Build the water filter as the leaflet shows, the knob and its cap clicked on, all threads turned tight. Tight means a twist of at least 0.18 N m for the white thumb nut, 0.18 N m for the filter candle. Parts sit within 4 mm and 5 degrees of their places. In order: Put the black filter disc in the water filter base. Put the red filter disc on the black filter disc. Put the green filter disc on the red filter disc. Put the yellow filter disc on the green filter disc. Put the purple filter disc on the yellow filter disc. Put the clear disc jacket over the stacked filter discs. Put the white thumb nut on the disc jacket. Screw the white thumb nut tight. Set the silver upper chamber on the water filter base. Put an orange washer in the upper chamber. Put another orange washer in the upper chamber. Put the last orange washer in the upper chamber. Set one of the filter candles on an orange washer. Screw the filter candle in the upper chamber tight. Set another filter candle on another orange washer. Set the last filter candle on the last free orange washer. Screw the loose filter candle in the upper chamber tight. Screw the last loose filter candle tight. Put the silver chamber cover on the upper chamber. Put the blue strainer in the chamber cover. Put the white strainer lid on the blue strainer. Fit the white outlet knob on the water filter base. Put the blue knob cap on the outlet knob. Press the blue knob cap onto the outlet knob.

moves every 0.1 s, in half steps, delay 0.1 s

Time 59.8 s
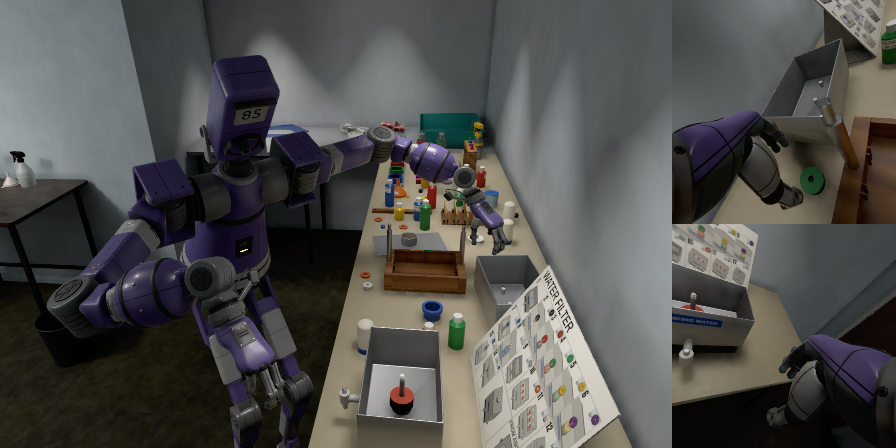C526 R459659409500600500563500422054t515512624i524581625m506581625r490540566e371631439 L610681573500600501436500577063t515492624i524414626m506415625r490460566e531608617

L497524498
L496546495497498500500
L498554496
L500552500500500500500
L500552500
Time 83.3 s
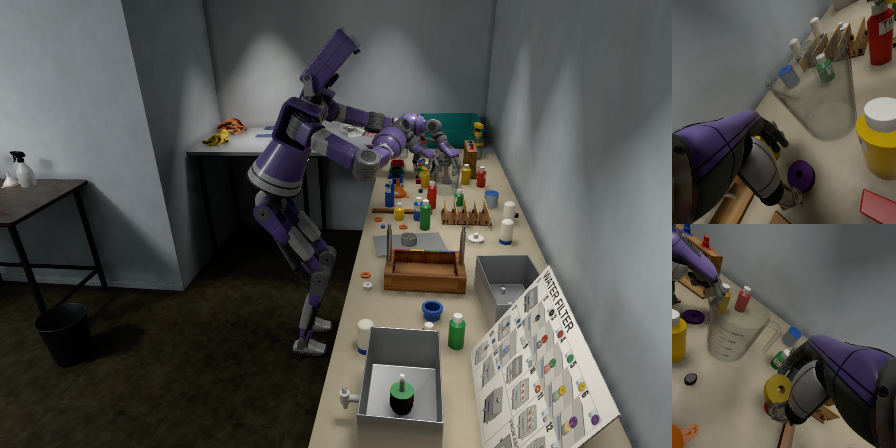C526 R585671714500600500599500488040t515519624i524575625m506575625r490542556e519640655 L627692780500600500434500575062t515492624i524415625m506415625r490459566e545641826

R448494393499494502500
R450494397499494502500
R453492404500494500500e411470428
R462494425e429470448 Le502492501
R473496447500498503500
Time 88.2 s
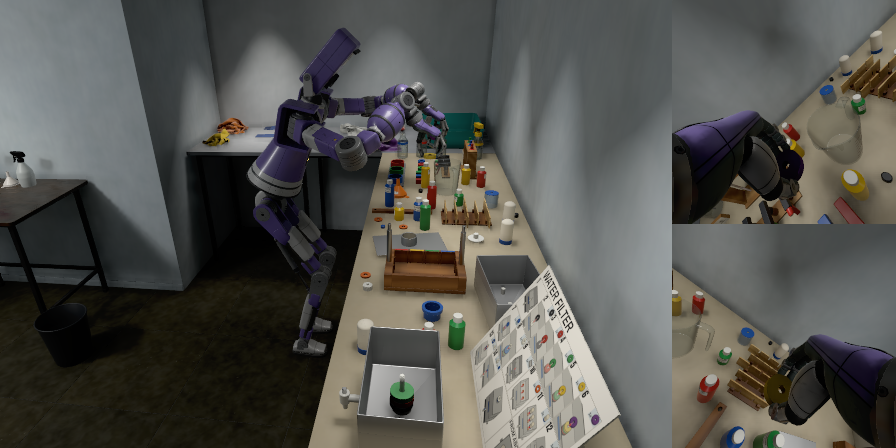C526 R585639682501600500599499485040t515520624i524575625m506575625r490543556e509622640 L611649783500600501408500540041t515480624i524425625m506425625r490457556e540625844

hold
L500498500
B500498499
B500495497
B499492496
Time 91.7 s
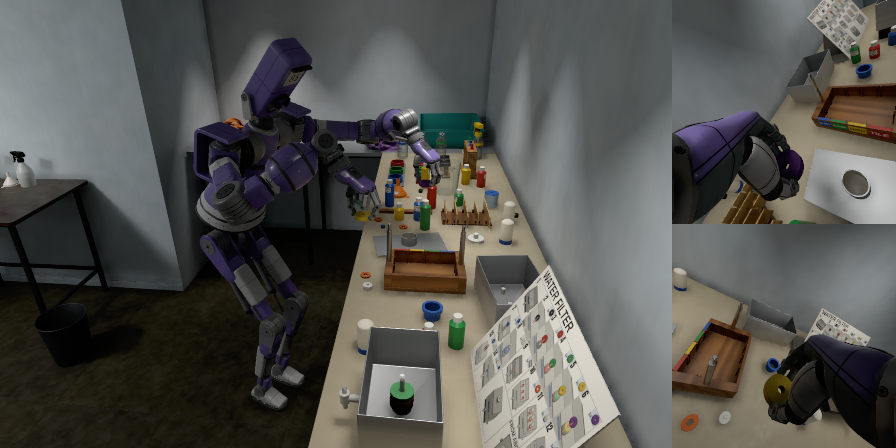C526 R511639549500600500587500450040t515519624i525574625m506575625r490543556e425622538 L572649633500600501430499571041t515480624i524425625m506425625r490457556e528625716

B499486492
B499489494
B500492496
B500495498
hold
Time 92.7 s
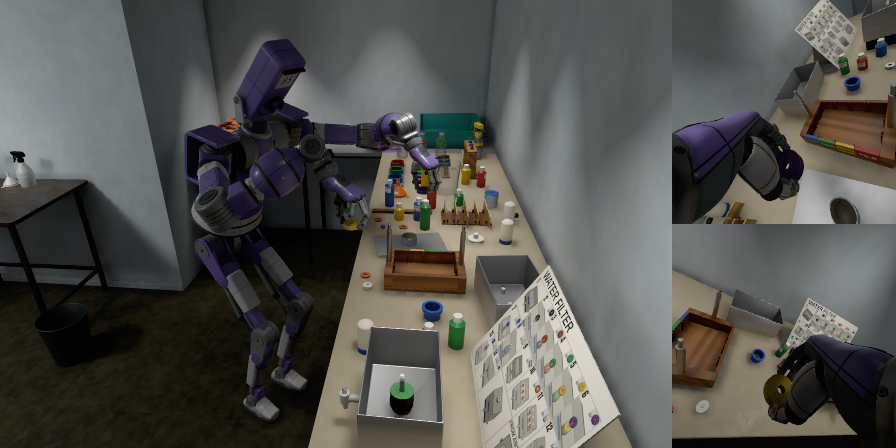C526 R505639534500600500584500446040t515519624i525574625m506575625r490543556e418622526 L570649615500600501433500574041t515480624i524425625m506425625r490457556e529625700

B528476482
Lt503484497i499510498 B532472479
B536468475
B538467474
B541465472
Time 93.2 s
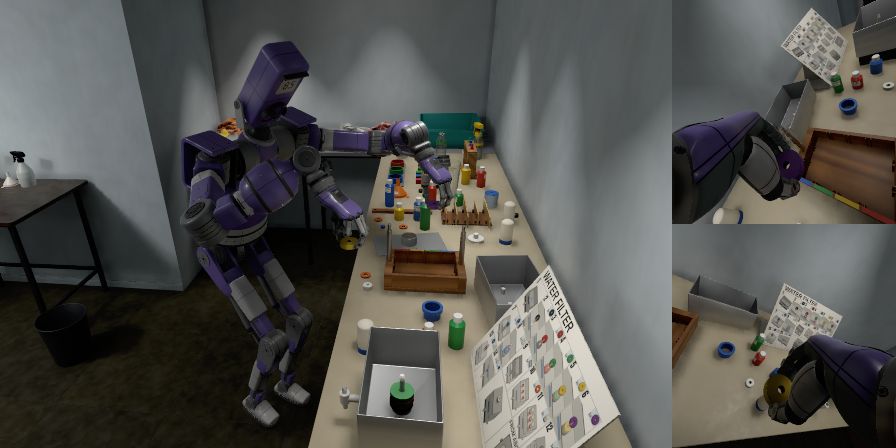C526 R501639504500600500579500439040t515519624i525574625m506575625r490543556e414622504 L572649579500600501439500580041t516481624i524425625m506425625r490457556e539625667

B543462471
B545461470
B545461470
Lt500483496m500507498 B544461470
B544461469
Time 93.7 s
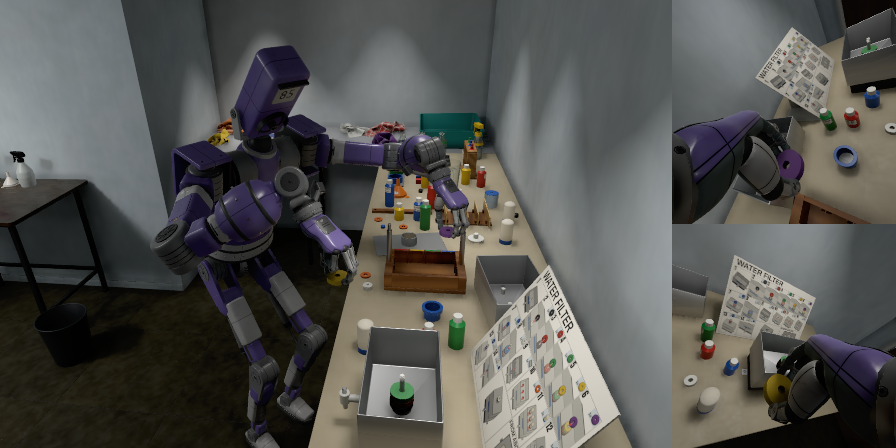C526 R492639465500600500572500431040t515519624i525574625m506575625r490543556e406622474 L571649532500600501449499586040t516481624i524425625m506425625r490457556e548625623

B543462470
B541464472
B539467474
B537469476
B532473479
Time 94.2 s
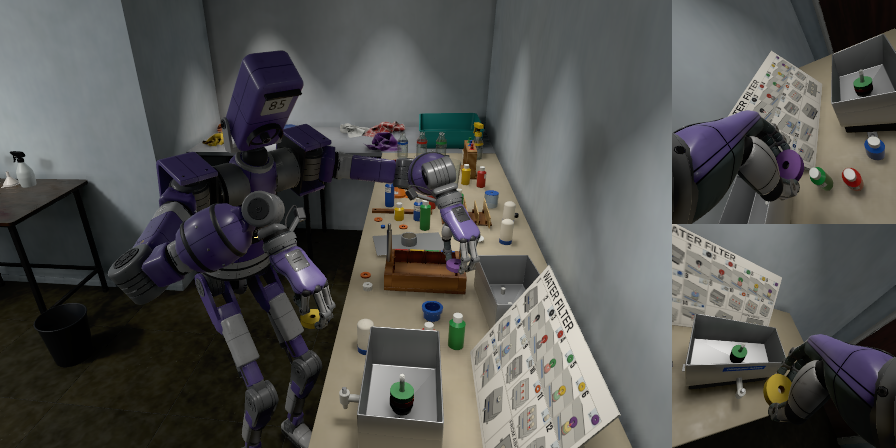C526 R480639429500600500565500424040t515519624i525574625m506575625r490543556e395622448 L566649488500600501458499591040t515481624i524425625m506425625r490457556e552625581

B528476481
B524479483
B519484487
B514489491
B509493494
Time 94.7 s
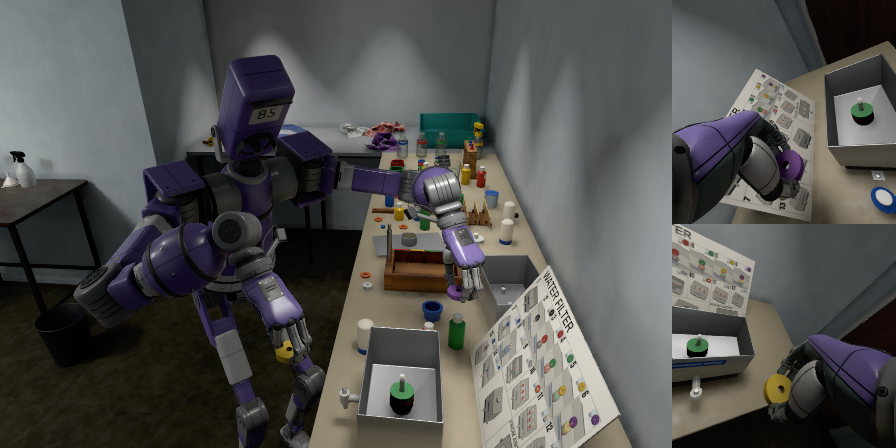C526 R471639411500600500560500420040t515519624i525574625m506575625r490543556e388622434 L560649464500600501463499593040t515481624i524425625m506425625r490457556e552625558

hold
hold
hold
hold
hold
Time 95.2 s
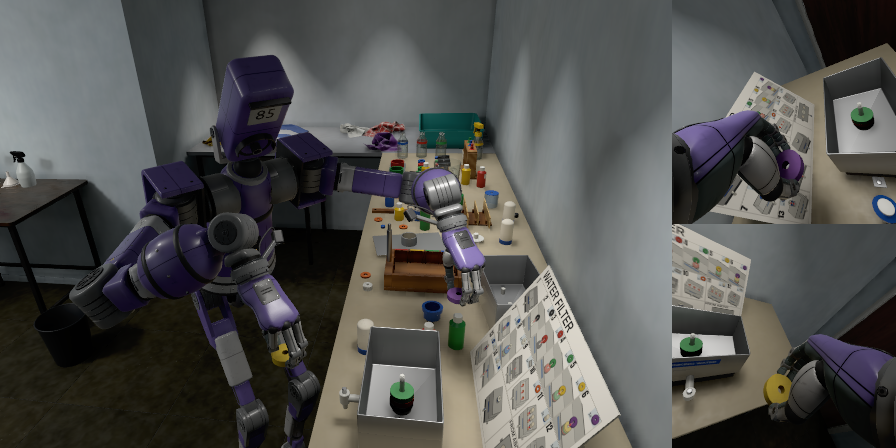C526 R471639410500600500560500420040t515519624i525574625m506575625r490543556e387622433 L560649463500600501463500593040t515481624i524425625m506425625r490457556e552625556

hold
hold
hold
R530510509
R562522519500498500500
R588530527
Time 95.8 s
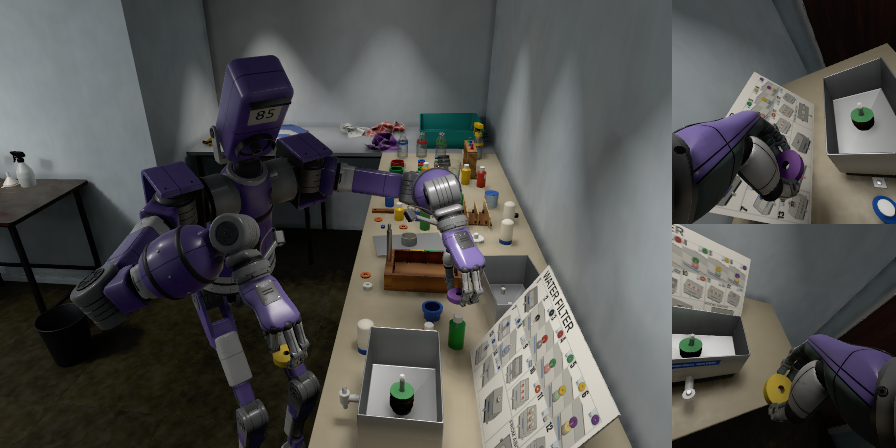C526 R475640411500600500560500420040t515519624i525574625m506575625r490543556e393623433 L560649463500600501463500593040t515481624i524425625m506425625r490457556e552625556

R602534532500498500500
R607536536500496500500
R608536537e593508514
R611538536498496499500e596504520
R613538537
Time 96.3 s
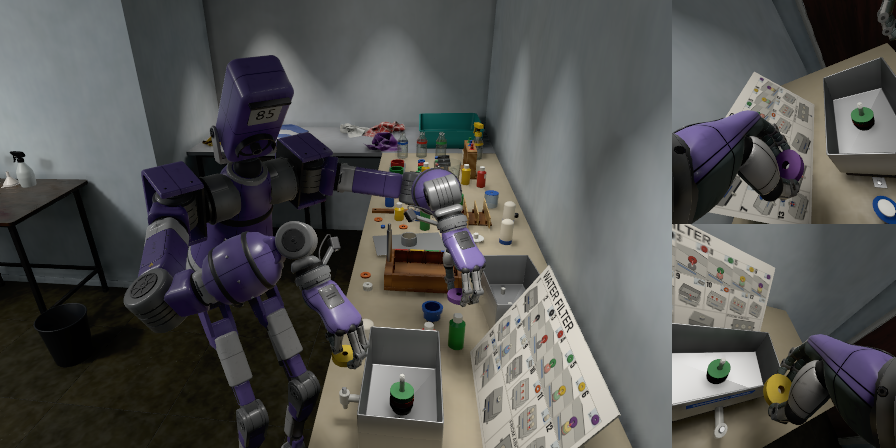C526 R503650420499600501562501422040t515519624i525574625m506575625r490543556e419626436 L560649463500600501463500593040t515481624i524425625m506425625r490457556e552624556

R605538534498498499500
R590540529498498499500
R556548517
R523550506
R503532500
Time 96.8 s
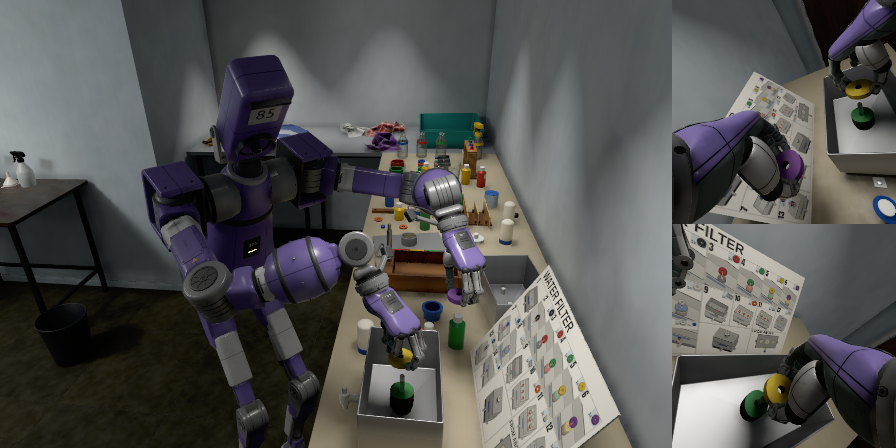C526 R525661428499600500564500423040t515519624i525574625m506575625r490543556e435630443 L560649463500600501463500593040t515481624i524425625m506425625r490457556e552624556

hold
R500500500
hold
hold
R498504499t503518497i498491499m500493499
R498508499
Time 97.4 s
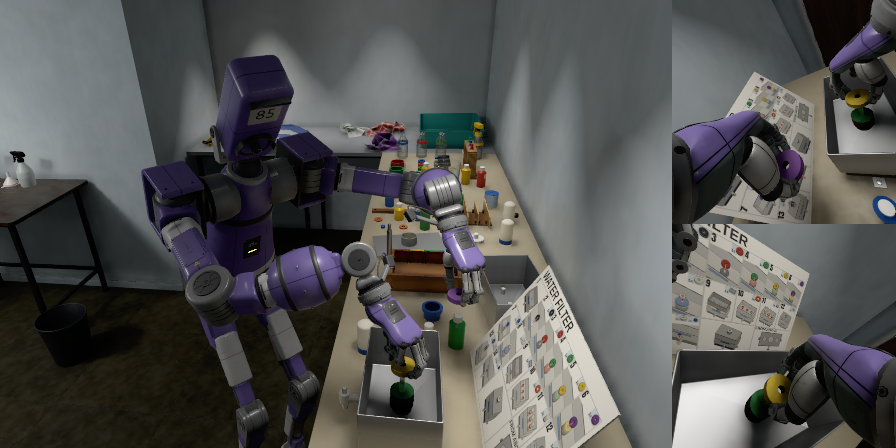C526 R525664428500600499564500423040t515519624i525574625m506575625r490543556e435631443 L560649463500600501463500593040t515481624i524425625m506425625r490457556e552624556

R498510499
R498510499
R498510499t500516496i498490498
R500510500
R500510500
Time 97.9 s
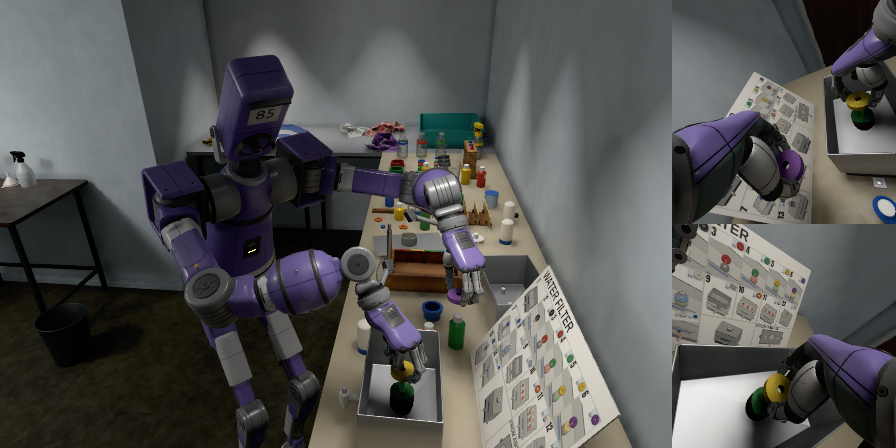C526 R525667427500600500564500423040t517520624i524575626m506575626r490543556e434633443 L560649463500600501463500593040t515481624i524425625m506425625r490457556e552624556

R500508500
R500506500
R500506500
R500508500
R500510500
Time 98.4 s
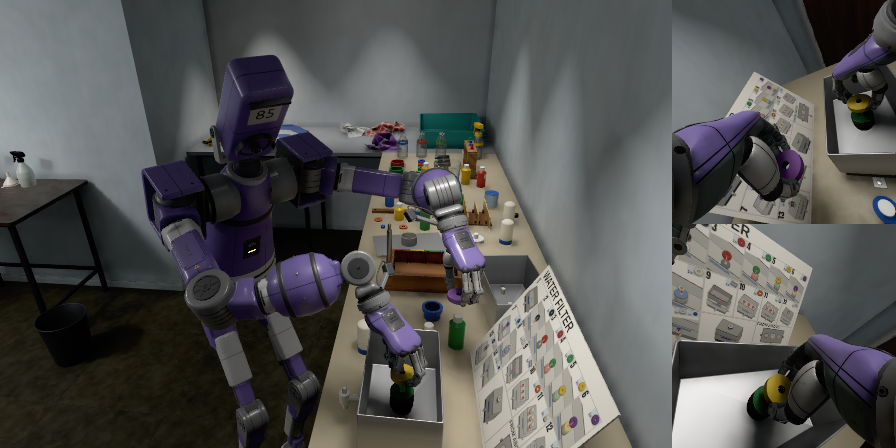C526 R525669427500600499564500423040t516519624i523575625m506575626r490543556e434634444 L560649463500600501463500593040t515481624i524425625m506425625r490457556e552624556

hold
Rt500517497
hold
hold
R500516500e497502498
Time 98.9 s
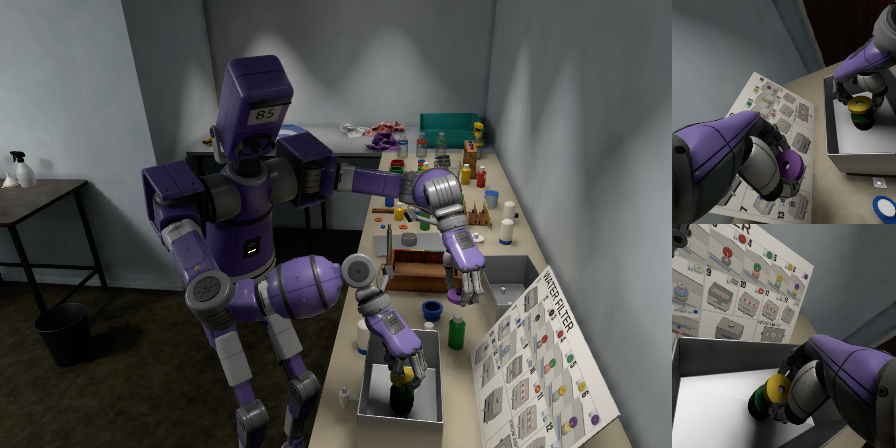C526 R525670427500600500564500423040t516519624i523575625m506575626r490543556e434634444 L560649463500600501463500593040t515481624i524425625m506425625r490457556e552624556

R500532500
R500536500
R500530500
R500518500
hold
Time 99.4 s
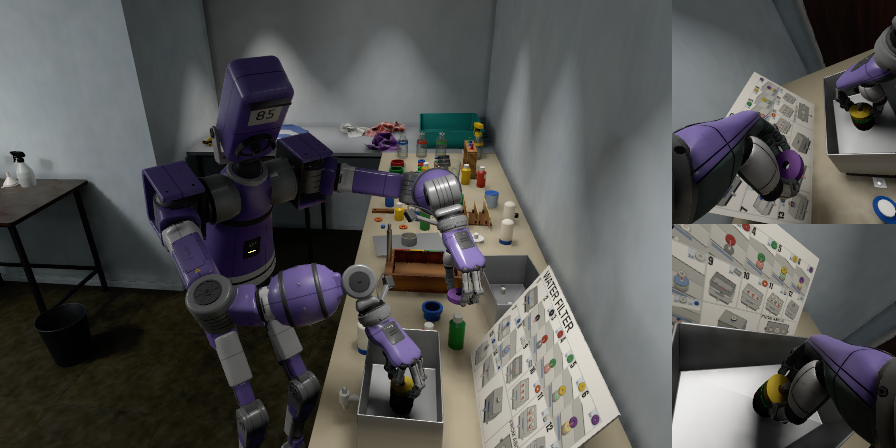C526 R525677427500600500564500423040t516519624i523575625m506575626r490543556e433637444 L560649463500600501463500593040t515481624i524425625m506425625r490457556e552625556

hold
Rt500513498i500493499m500494499
Rt500504500i500498500m500498500
Rt500499500i500501500m500501500
Rt500499500i499502500m500501500
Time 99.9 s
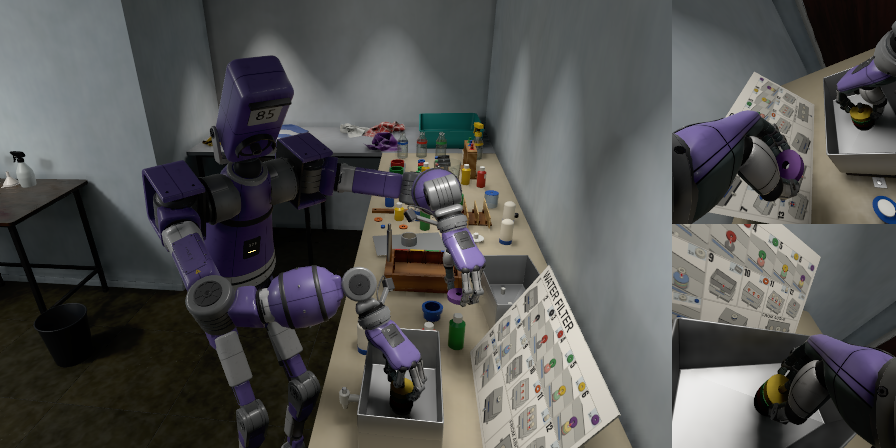C526 R525678427500600499564500423042t515518625i524575626m506576626r490543556e433637444 L560649463500600501463500593040t515481624i524425625m506425625r490457556e552625556

Rt500499500i499502500m500502500
Rt500498500i500502500m500503500
Rt500494500i500505500m500506500r500499501
Rt500495500m500504500r500499505
Rm500502499
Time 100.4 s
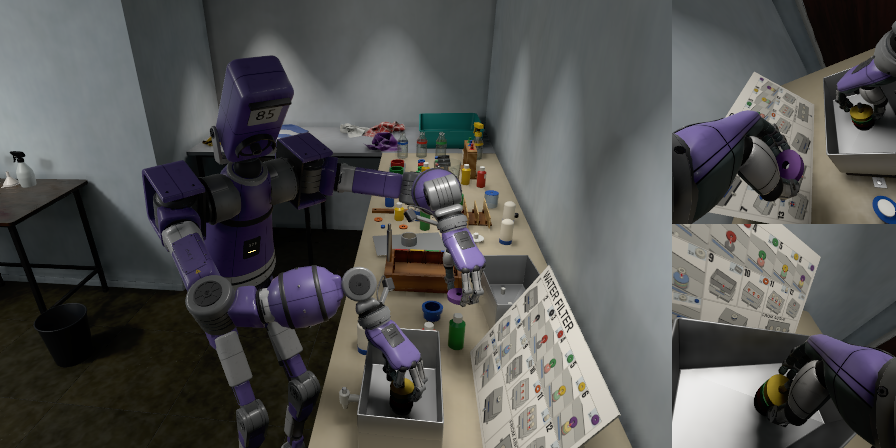C526 R525678427500600499564500423053t515513625i523581626m506582626r490542557e433637444 L560649463500600501463500593040t515481624i524425625m506425625r490457556e552625556

Ri501501500r500499505
R499494502r500499505
R500462500
R497426498r500499503
R476404493e485454480
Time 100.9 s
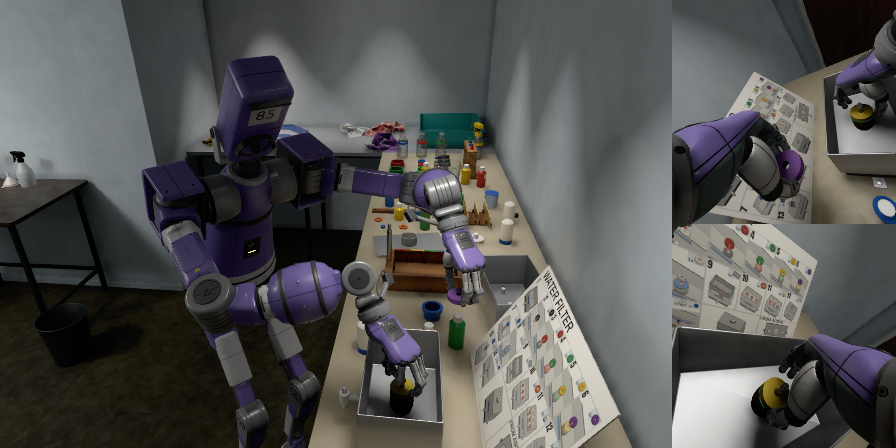C526 R524670427500600499564500423054t515512625i524581626m506581625r490541565e434634443 L560649463500600501463500593040t515481624i524425625m506425625r490457556e552625556

R450402484502498501500e462454471 L495500497
R415440472r500500501e425478465 L474506474
R385480461502496501500e389502464 L449512450500502500500
R370506456e371514471 L428518428
R371510458500498500500e371512483 L415518416
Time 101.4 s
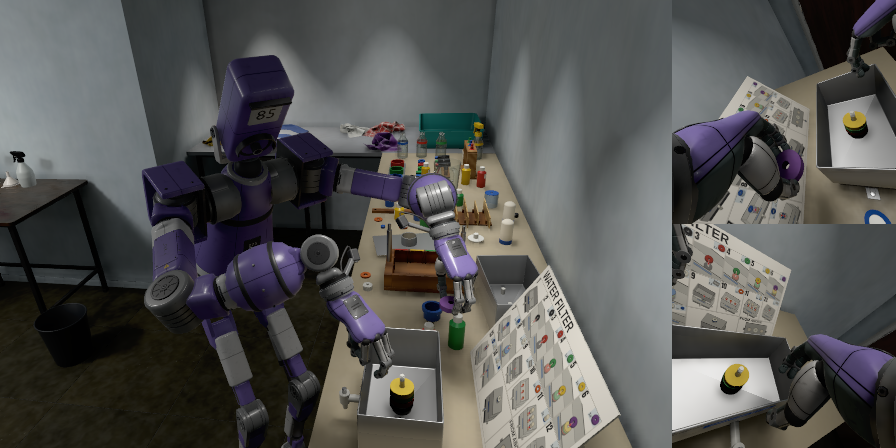C526 R500656419500600500565500424054t515512625i524581626m506581625r490540566e411630435 L551651453500600500464500593040t515481624i524425625m506425625r490457556e550626547

R375512462502498501500e373506494 L410522413500502500500
R384508463502498501500 L410520413
R405506468502498501500 L411522414498502499500
R431506476502498501500 L421528425498502499500
R464504489 L452540454
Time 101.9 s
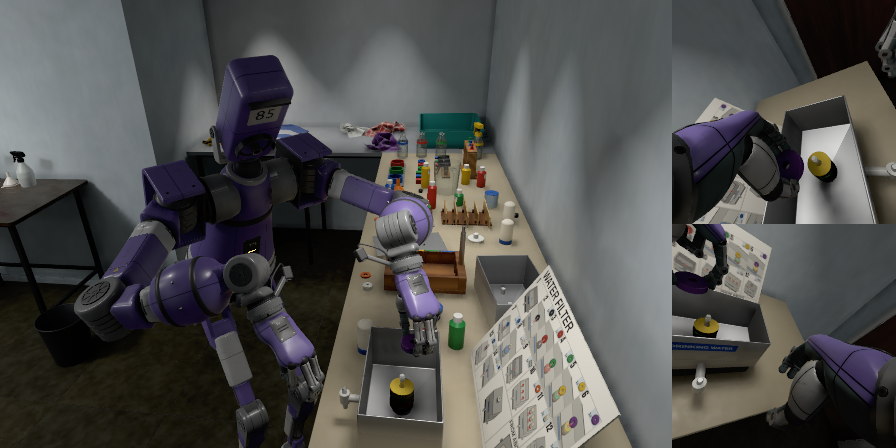C526 R473659410500600500567500425054t515512625i524581626m506581625r490540566e383630435 L527657430500600501466500594040t515481624i524425625m506425625r490457556e538628523

R488502496 L479550481
R502500501500500500500 L498534496
hold
R500500500
hold
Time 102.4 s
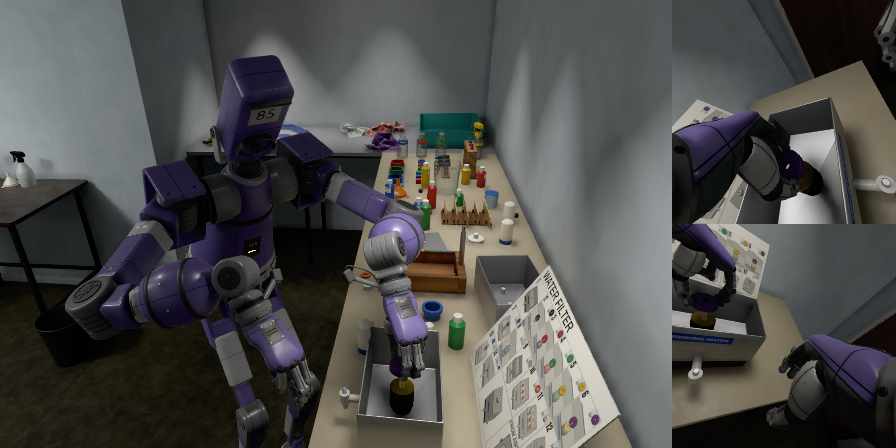C526 R471659410500600500567500426054t515512625i524581626m506581625r490540566e382630436 L524664427500600500466500594040t515481624i524425625m506425625r490457556e536632522

hold
hold
L502500501
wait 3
L500502500
L501506498
L502510497
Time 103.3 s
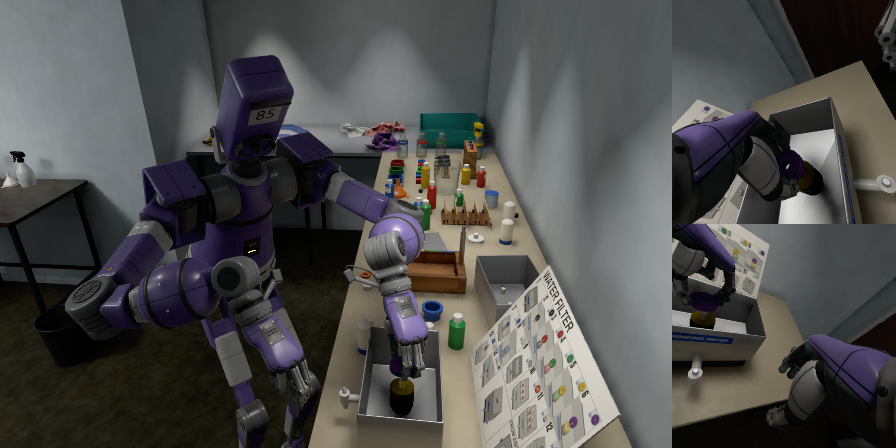C526 R471659410500600500567500426054t515512625i524581626m506581625r490540566e382630436 L525665428500600500466500594040t515481624i524425625m506425625r490457556e536632522

L501512496
L500510497t500483497
L500508500
L500506500
L500506500
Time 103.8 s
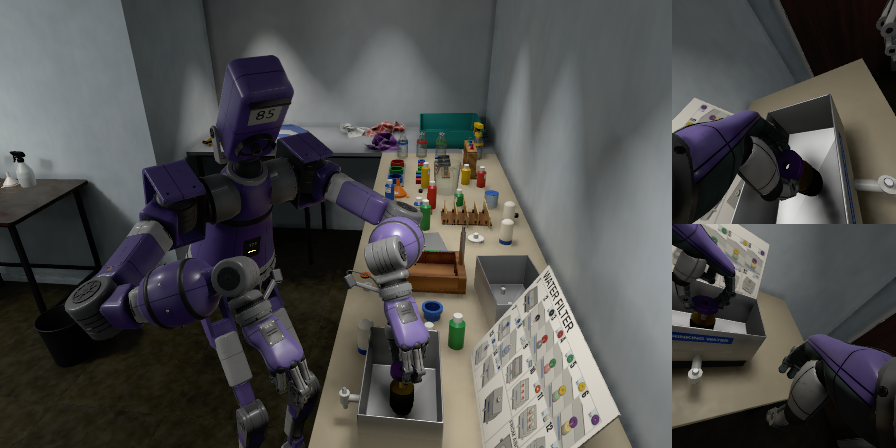C526 R471659410500600500567500426054t515512625i524581626m506581625r490540566e382630436 L525667427500600500466500594041t514481624i524425625m506425625r490457556e536633522

L500506500
L500508500
L500508500e503498502
L500510500
L500510500
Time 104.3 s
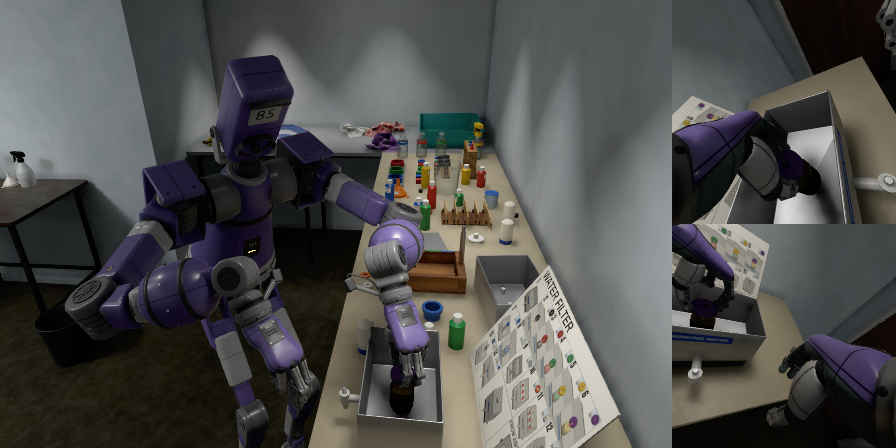C526 R471659410500600501567500426054t515512625i524581626m506581625r490540566e382630435 L525669427500600500466500594041t514481624i524425625m506425625r490457556e536634522

L500510500t503483497
L500510500
L500512500
L500512500
L500510500
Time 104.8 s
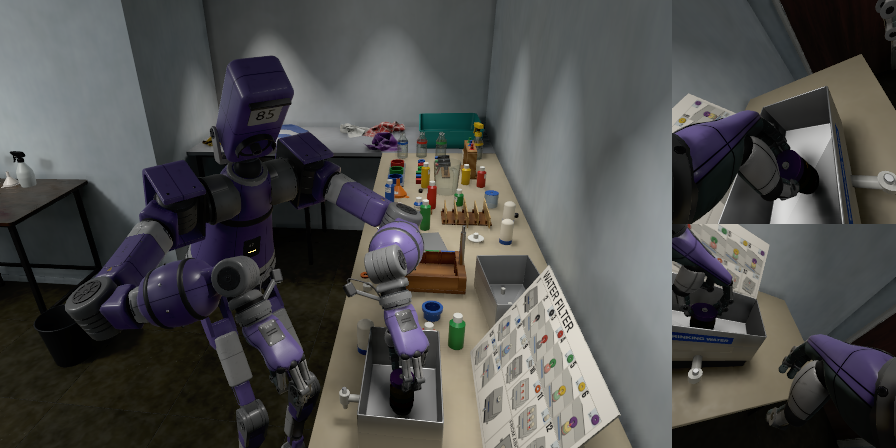C526 R471659410500600500567500426054t515512625i524581626m506581625r490540566e382630435 L525672427500600500466500594041t515481624i524425625m506425625r490457556e536635522

L500512500
L500512500
L499508502
L499504502
hold
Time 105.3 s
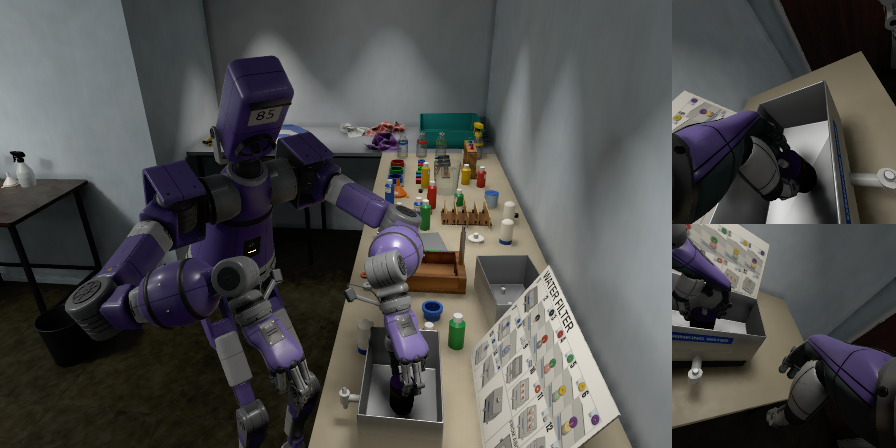C526 R471659410500600500567500426054t515512625i524581626m506581625r490540566e382630435 L525675427500600500466500594041t515481624i524425625m506425625r490457556e535636523

hold
R480500486500512500500t500505500i500495500m500495500 Lt501491498i499504499m500503499
R463500472500526500500 Lt500499500i500501500m500501500
R450500463500536500500 Lt500501500i500499500m500499500
R447500461499538502500t500505500i499498500r500500499 L500494500t500502500i500499500m500498500
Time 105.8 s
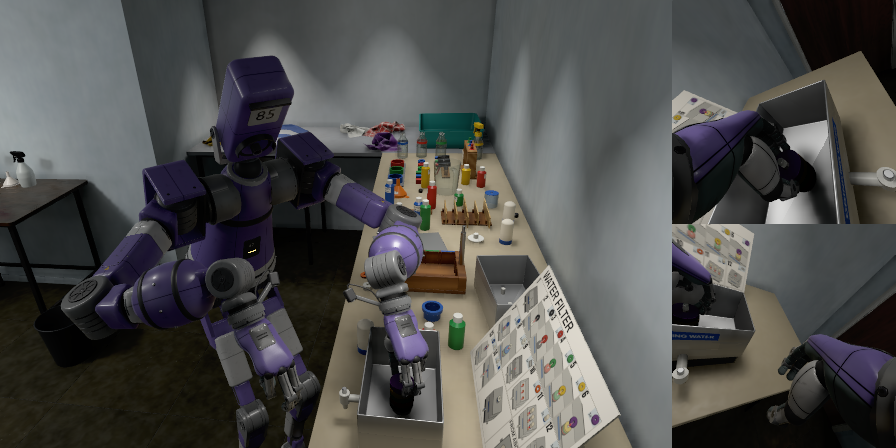C526 R464659405500600501553500416046t515516625i524577626m506577625r490540566e378630436 L525675427500600500466500594043t515483624i524424625m506425625r490457556e535636523

R457500467499532502500t500501500i500499500r501500500 L500464500t500502500i500498500m500498500
R468500475500524500500r501500500e486490502 L505430503t500502500i500497500m500497500
R482500487500512500500r500500501 L529420528500492500500t500508500i500492500m500492500r500501504
Rr499500500 L556430556500482500500t500512500i500487500m500488500r500502506
L578454581499474502500t500511500i500490500r500503507e548480568
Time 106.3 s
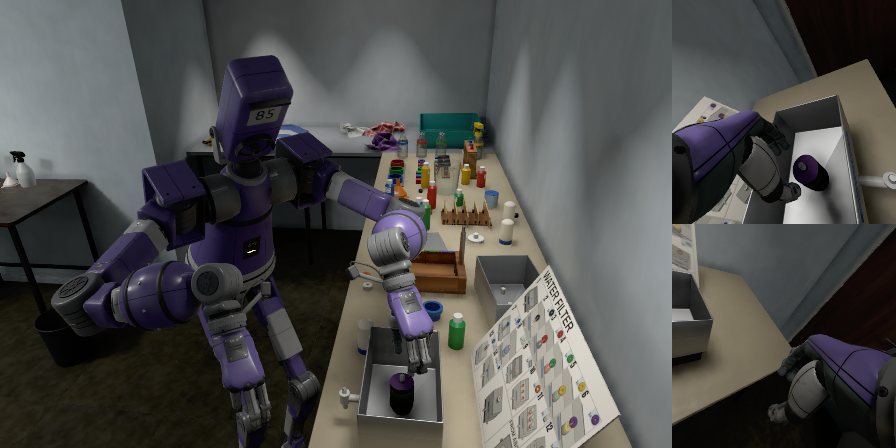C526 R457659399500600500537500407044t515517625i524576626m506577625r490540566e375628437 L531660433501600500460500592059t515490624i524416625m506416625r490458559e540630526

L588476593500472503500m500494500r500501505e548488582
L592488596502470501500r500500504e540494586
L592488596503470500500r500500503e534494587
L590488595500470500500e528490586
L593490597502470501500
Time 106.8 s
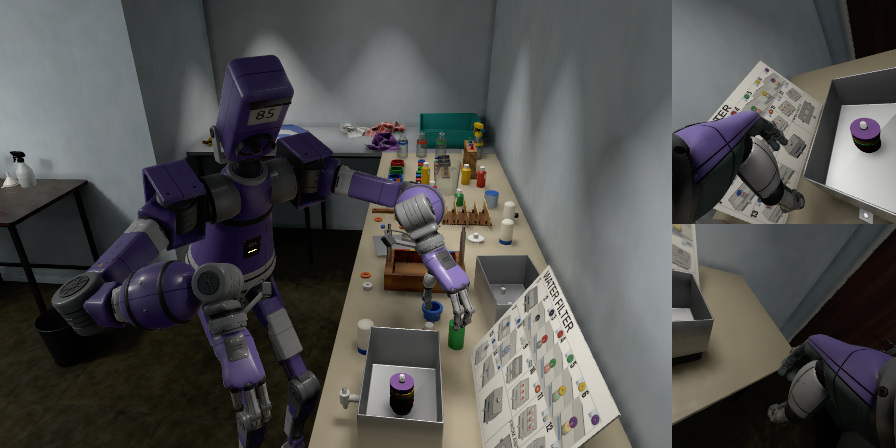C526 R457659399500600500538500407044t515517625i524576626m506577625r490540566e375628437 L555655459500600500436500577071t515497624i524411625m506410625r490460566e551628550

R500498500 L593488597502470501500
L592488596503470500500
L592486596501470498500
L593488597500470500500e503480576
L590490592500470500500e500476566
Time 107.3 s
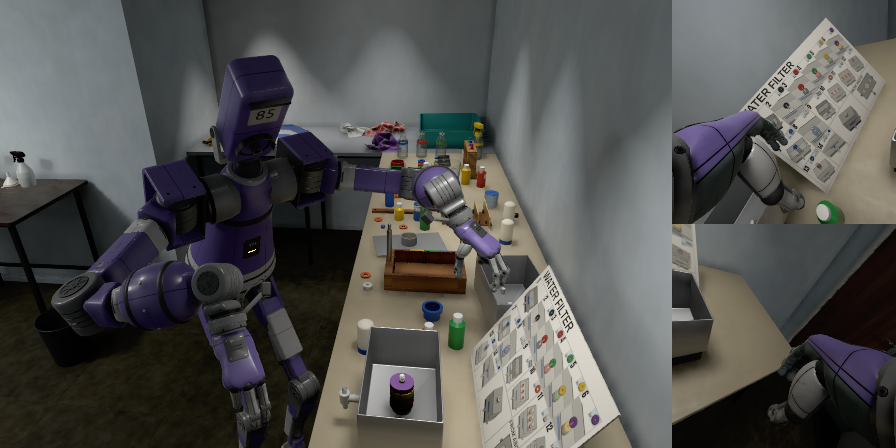C526 R457659399500600500538500407044t515517625i524576626m506577625r490540566e375628437 L580651486499600500417500556071t515497624i524411625m506410625r490460566e553624572

L581488586500472500500
L566490570500478500500
L551494553501484498500
L529496528501490498500
hold
